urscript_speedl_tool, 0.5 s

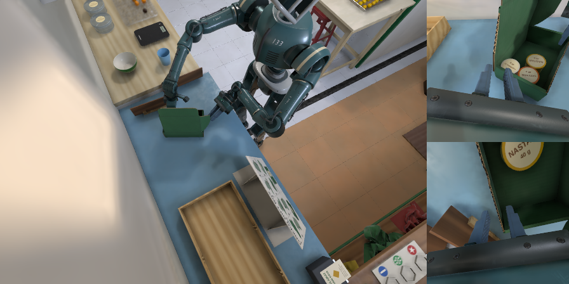R -242 1047 635, -9 99 -4, -1 -4 -100, 30. L -15 985 547, -69 47 -55, -47 29 83, 22. Base. Camera 1129, 0 93 37, 100 0 0

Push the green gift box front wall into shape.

speedl(in_tool([0.000, 0.005, 0.052, 0.10, 0.03, -0.01]), a=5) # right
rq_move(255) # right
speedl(in_tool([-0.022, -0.014, -0.090, -0.12, -0.18, -0.19]), a=5) # left
rq_move(210) # left
set_base([0.000, 0.000, 0.000])
